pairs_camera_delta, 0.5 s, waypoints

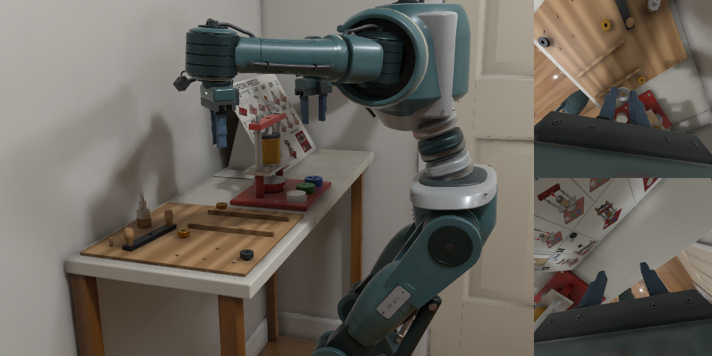R 139 -177 1811, 3 96 26, 76 -19 62, 59. L -104 -82 1337, 3 97 26, -36 -23 90, 22. Base. Camera 455, -3 -97 -26

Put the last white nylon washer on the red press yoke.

R: position x=+0 y=+1 z=+0 | L: position x=+53 y=-76 z=+80 rotation rx=+0.4 ry=+9.3 rz=+2.5 grip=-22 | base forward=+0 left=+0 turn_left=+0.0
